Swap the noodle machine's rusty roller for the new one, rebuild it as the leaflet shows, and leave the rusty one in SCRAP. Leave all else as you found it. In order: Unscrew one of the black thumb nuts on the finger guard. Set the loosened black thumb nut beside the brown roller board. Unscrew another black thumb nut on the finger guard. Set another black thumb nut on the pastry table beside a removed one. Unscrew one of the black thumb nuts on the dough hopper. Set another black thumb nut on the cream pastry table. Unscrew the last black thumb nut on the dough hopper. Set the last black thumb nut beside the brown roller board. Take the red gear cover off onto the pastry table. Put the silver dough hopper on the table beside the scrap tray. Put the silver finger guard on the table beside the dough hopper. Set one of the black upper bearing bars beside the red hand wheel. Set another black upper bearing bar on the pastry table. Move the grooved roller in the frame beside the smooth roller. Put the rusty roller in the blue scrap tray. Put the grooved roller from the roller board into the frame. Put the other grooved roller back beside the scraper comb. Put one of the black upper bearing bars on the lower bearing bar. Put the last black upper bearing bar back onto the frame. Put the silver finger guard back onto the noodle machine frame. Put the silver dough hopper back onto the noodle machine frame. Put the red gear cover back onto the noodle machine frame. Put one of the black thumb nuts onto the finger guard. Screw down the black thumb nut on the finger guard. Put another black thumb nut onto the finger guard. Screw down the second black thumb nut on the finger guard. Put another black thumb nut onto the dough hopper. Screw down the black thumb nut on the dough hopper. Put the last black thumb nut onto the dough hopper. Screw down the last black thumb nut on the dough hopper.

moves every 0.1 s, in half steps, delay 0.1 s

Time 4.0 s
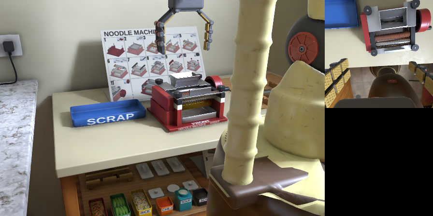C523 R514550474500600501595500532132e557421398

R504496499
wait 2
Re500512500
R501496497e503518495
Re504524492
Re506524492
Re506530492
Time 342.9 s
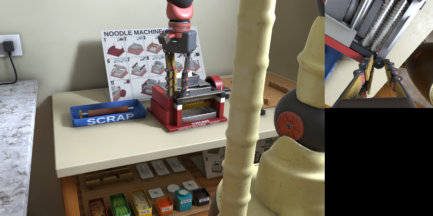C523 R510578471500600499578500438026e558457395

R504496501501630497500
R504496501501630497500
R504496501501630497514
R504496501501630497508
R504496501501620497500
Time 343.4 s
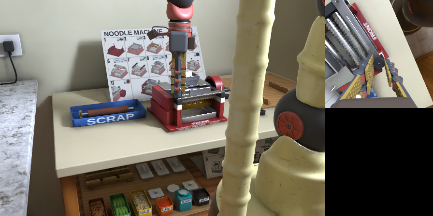C523 R510578472499600500467499406026e558457395

R504496499501580497500
R504496499501526497500
R504496499500456500500
R502498499500404500500
R502498499501376502500
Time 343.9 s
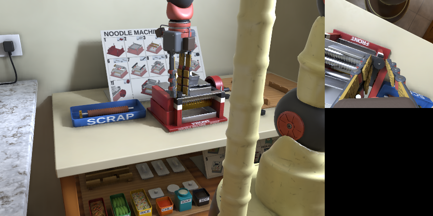C523 R510578472500600500437500423034e558456395

R501498497501370502500
R504496499499370503500
R504496499498370501500
R502496499500370500500
R502498499501370502500
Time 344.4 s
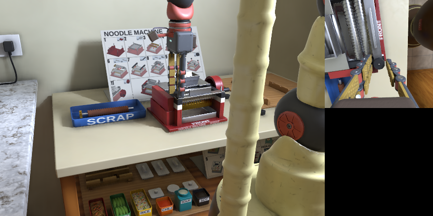C523 R510578472500600500540500408034e558457395

R503496497501370502500
R504496499499370503500
R502496499498370501500
R502498499500372500500
R502498499501372502500
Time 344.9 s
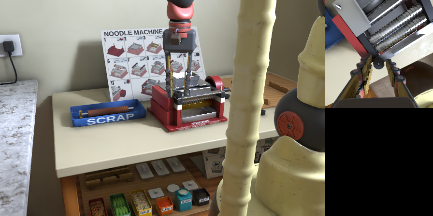C523 R510578472500600500600500497034e558457395

R504498499501370502500
R504496499499370503500
R502496499500370500500
R502496499500370500500
R501498497501370502500
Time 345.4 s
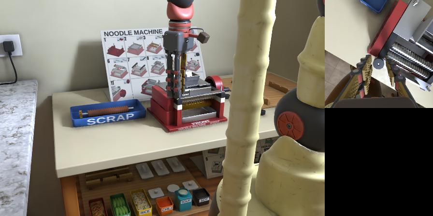C523 R510578472500600500537500593034e558457395

R503498497499372503500
R504498499499372503500
R502496499501370502500
R502496499501370502500
R502496499501370502500
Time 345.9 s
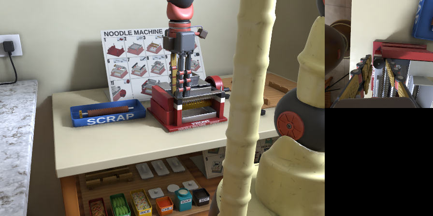C523 R510578472500600500432500573034e558457395

R504498499500370500487
R502498499501370502500
R501498497501378502500
R504496499501420502500
hold
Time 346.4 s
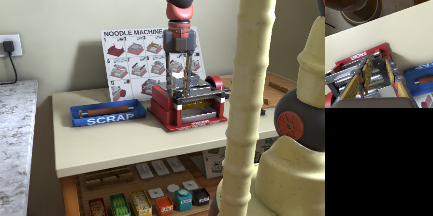C523 R510579472500600500401500483031e558457395

R504496499
hold
R504496499500500500500
hold
hold
R504496499499550498500
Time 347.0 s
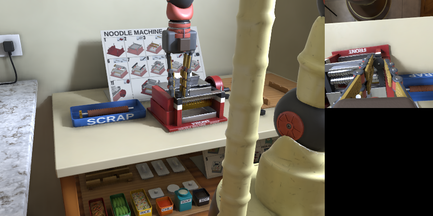C523 R510579472500600500405500469026e558457395

R504496499499600498500
R504496499499628498500
R504496499499630498500
R502496499499630498500
R502496499501630497500
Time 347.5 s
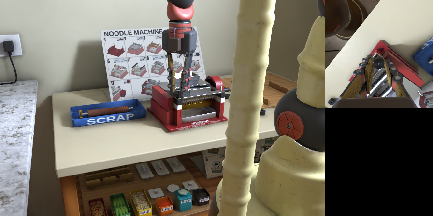C523 R510579472500600500415500553026e558457395

R502496499501630497500
R502496499499630498500
R502496499500630500500
R502496499500630500500
R500496500500630500500
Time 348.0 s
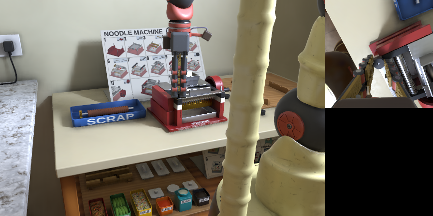C523 R510579472500600500511500599026e558457395

R500496500502630499500
R500496500502630499500
R501496502502630499500
R503496501502630499500
R503496501502630499500
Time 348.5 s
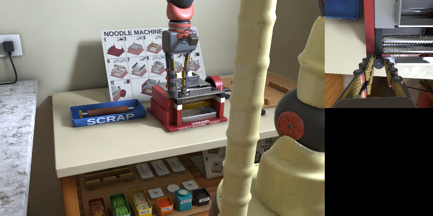C523 R510579471500600500594500533026e558457395

R503496501501630497500
R503496501501630497500
R503496501501630497500
R503496501502630499500
R503496501501628497500
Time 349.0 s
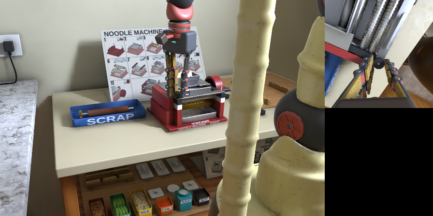C523 R510579471500600499571500429026e558457395

R504496501501628497500
R504496501501630497500
R504496501501630497515
R504496501501630497508
R504496501501622497500
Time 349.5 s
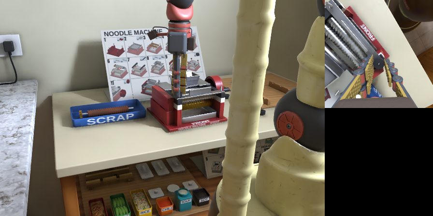C523 R510579472500600500468500405026e558457395

R504496499502580499500
R504496499502526499500
R504496499500456500500
R502498499500404500500
R502498499500376500500
